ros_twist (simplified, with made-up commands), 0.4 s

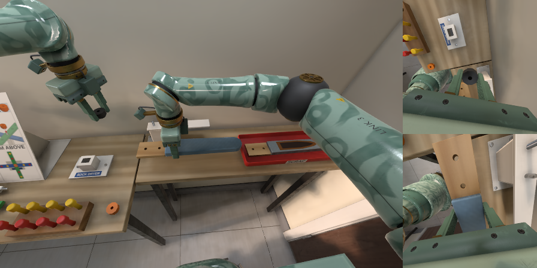R 484 27 890, 0 1 -100, 100 -8 0, 56. L 562 236 1000, 0 -1 -100, 87 -50 0, 32. Base. Camera 177 -12 1292, 65 -10 -75, -15 -99 0

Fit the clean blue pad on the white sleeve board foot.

right_twist: {linear: {x: 0.165, y: -0.033, z: 0.096}, angular: {x: 0.00, y: 0.00, z: 0.00}}
right_gripper: {position: 0.045}
left_twist: {linear: {x: 0.000, y: 0.000, z: 0.000}, angular: {x: 0.00, y: 0.00, z: 0.00}}
left_gripper: {position: 0.022}
cmd_vel: {linear: {x: 0.000, y: 0.000}, angular: {z: 0.000}}
